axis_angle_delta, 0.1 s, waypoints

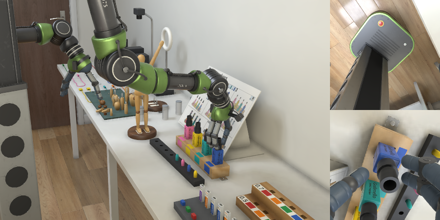R 532 -273 116, -7 -1 -100, -98 -17 7, 38, tips 0 -28 145, 12 27 146, -12 27 147. L 236 160 243, 0 0 -100, 57 -82 0, 126, tips 0 75 145, 12 -74 147, -12 -74 147. Base. Camera -415 -1144 697, 59 73 -34, 78 -63 1

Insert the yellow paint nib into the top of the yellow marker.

right position: -0.7 0.1 3.1; rotation: -0.25 -0.48 0.84 0.4; gripper: 3.7; thumb: 0.0 0.1 -0.1; index: 0.0 0.0 0.0; middle: 0.0 0.0 0.0
left position: -0.1 0.0 0.0; rotation: 0.35 -0.92 0.15 0.2
base: 0.0 0.0 0.0
